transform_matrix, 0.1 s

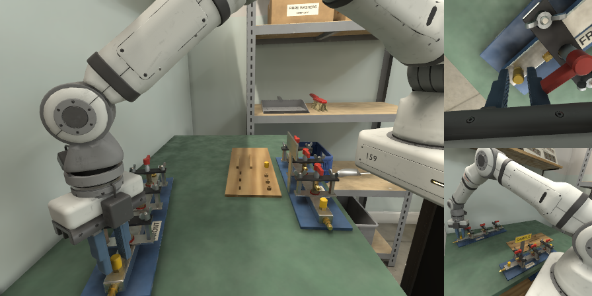R 738 53 55, 0 0 -100, -72 -69 0, 23. Base. Camera 643 373 320, -23 -92 -31, -97 25 -3
matrix: 0.695 -0.719 -0.001 0.738 -0.719 -0.695 -0.005 0.053 0.003 0.004 -1.000 0.055; gripper: 0.023
base: 0.000 0.000 0.000

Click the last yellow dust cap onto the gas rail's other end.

matrix: 0.695 -0.719 -0.002 0.738 -0.719 -0.695 -0.005 0.053 0.002 0.005 -1.000 0.059; gripper: 0.029
